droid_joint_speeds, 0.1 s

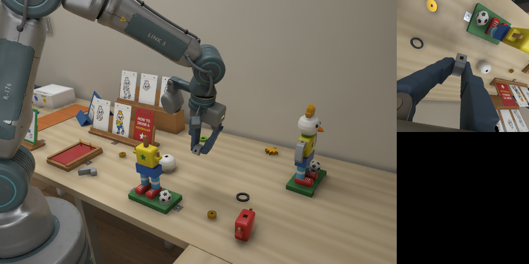R joints 3 17 108 16 60 -53, 504 38 912, -5 24 -97, -66 72 22, 19. Torso joints 28. Camera 258 -709 1329, 29 86 -43, 94 -33 -3

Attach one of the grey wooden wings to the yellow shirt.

[0.07, -0.09, 0.04, 0.06, 0.17, 0.58, 0.88, 0.000]
